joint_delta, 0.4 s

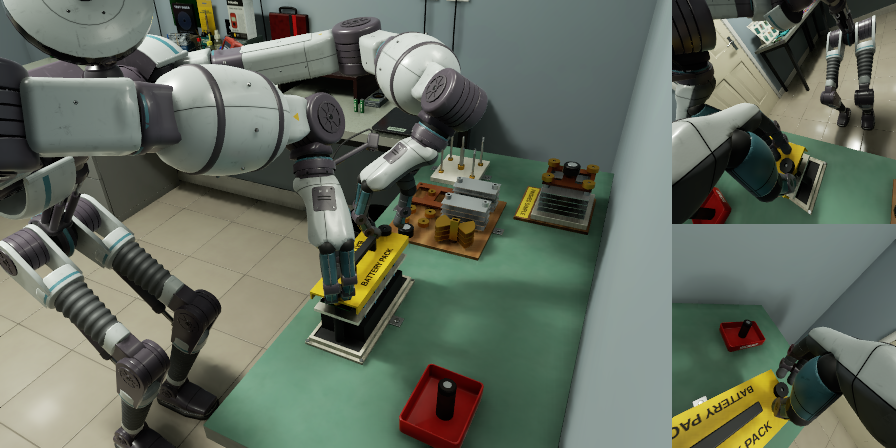R joints 157 29 -117 111 84 -97 133, 724 -109 143, -1 -1 -100, 53 -85 0, 32, tips 21 32 153, 34 84 154, 9 85 154. L joints 136 35 -95 85 133 -87 -84, 731 82 142, 1 2 -100, 68 73 1, 32, tips 21 -32 153, 34 -85 154, 9 -84 155. Torso joints 267. Base. Camera 1040 -680 674, -40 74 -54, 89 45 -5

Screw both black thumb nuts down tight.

R457641560594329687103501t501500501i500501500m500500500 L552606440656393797931499t500501500i500500500m500500500 T503 B500500500
